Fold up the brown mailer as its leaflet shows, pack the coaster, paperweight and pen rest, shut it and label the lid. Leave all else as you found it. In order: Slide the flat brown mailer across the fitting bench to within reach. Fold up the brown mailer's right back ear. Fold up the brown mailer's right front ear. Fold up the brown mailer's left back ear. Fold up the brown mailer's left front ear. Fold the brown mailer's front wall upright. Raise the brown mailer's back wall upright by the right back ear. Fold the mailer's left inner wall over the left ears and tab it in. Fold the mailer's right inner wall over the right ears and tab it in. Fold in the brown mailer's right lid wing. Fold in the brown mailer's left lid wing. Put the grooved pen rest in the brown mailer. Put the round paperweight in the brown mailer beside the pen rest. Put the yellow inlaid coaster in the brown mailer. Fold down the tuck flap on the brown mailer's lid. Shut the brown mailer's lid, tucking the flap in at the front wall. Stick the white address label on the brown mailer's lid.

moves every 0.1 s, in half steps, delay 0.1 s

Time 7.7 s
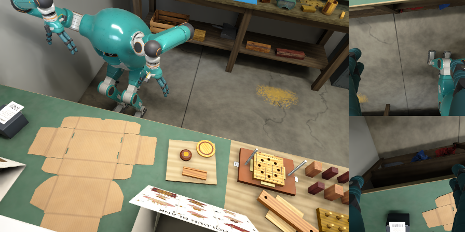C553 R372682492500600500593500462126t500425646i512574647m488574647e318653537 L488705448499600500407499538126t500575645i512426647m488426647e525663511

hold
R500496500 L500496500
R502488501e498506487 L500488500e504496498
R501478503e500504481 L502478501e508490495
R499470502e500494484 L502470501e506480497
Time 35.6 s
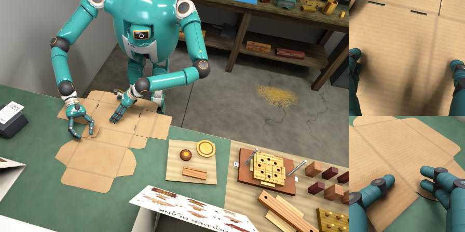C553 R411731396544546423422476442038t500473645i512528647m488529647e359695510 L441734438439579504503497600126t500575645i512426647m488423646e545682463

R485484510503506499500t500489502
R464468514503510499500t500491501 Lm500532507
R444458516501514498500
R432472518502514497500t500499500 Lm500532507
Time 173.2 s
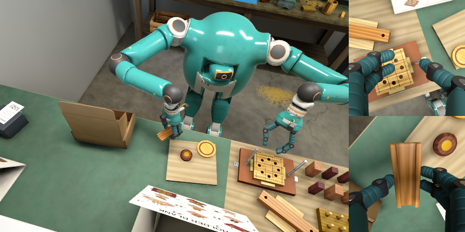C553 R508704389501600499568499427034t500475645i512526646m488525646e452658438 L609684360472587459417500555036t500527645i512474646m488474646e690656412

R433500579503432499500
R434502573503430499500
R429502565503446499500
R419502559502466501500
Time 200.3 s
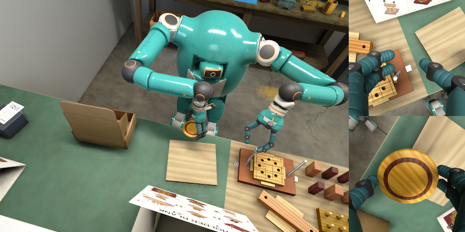C553 R534704394500600500545500411085t500449646i512551647m488552647e469656425 L588684361470587462421500562036t500527645i512474646m488474646e675656408

B498466470
B498465470
B497466470
B497468472
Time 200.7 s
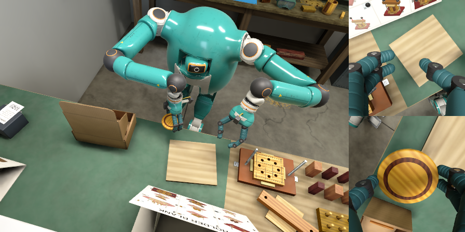C553 R510704403500600500536500407085t500449646i512551647m488552647e449656439 L561684366466587465427500569036t500527645i512474646m488474646e652656404

B498471474
B498474477
B499479481
B499484486
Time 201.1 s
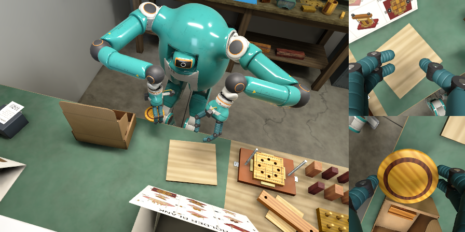C553 R492704412500600500529500404085t500449646i512551647m488552647e432656454 L539684371464587467433500574036t500527645i512474646m488474646e632656402

B499490491
hold
hold
hold
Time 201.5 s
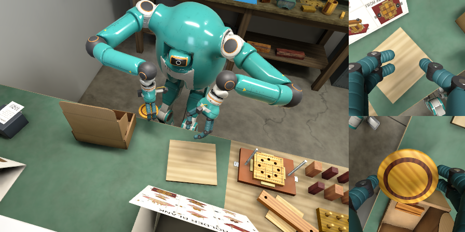C553 R486704415500600500527500404085t500449646i512551647m488552647e427656460 L533684374463587468434500575036t500527645i512474646m488474646e625656402

hold
hold
R469500505
R438502510
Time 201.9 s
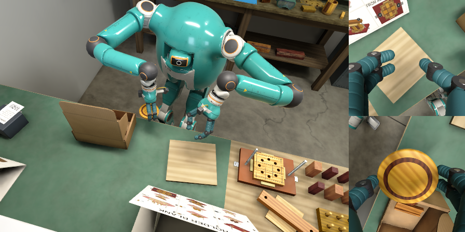C553 R486704415500600500527500404085t500449646i512551647m488552647e427656460 L533684373463587468434500575036t500527645i512474646m488474646e625656402

R414504516
R399504517
R392506513
R392508506
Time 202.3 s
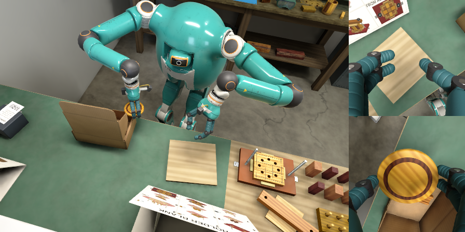C553 R466705418500600500527500404085t500449646i512551647m488552647e416656470 L533684373463587468434500575036t500527645i512474646m488474646e625656402

R396510492
R397512479
R397516470
R399516466
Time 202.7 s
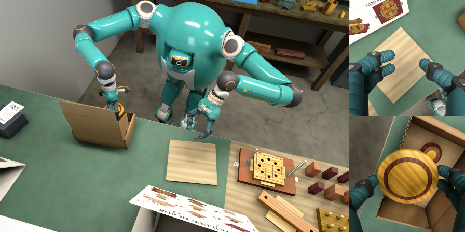C553 R442708415500600500527500404085t500449646i512551647m488552647e407657481 L533684373463587468434500575036t500527645i512474646m488474646e625656402

R402518465e498496503
R408524467
R439546478
R476572490
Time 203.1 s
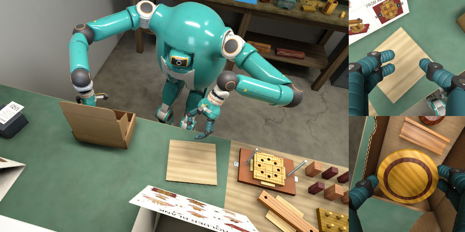C553 R422713408500600500527500404085t500449646i512551647m488552647e407657481 L533684373463587468434500575036t500527645i512474646m488474646e625656402

R495580497
R500576500
R500558500
R503536499
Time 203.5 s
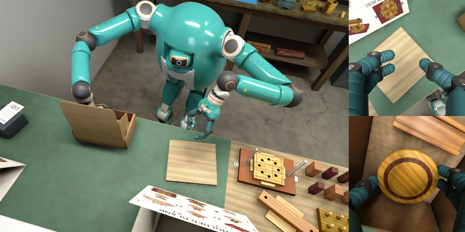C553 R420730407500600500527500404085t500449646i512551647m488552647e408665481 L533684373463587468434500575036t500527645i512474646m488474646e625656402

R500520500
R500514500
hold
hold
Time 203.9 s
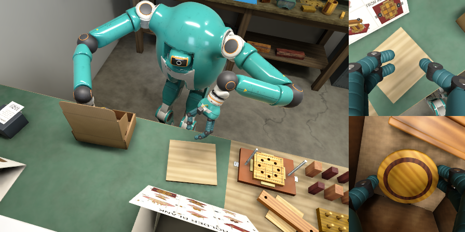C553 R420734407500600500527500404085t500449646i512550646m488552647e409668481 L533684373463587468434500575036t500527645i512474646m488474646e625656402

Rt500507500i500495500m500495500 L484502504501498510500t500504500i500495500m500495500
Rt500502500i500498500m500498500 L465502507501496522500t500513500i500487500m500487500
Rt500499500i500501500m500501500 L450502510500496528500t500520500i500479500m500479500
Rt500498500i500502500m500502500 L442502512500496532500t500523500i500477500m500477500
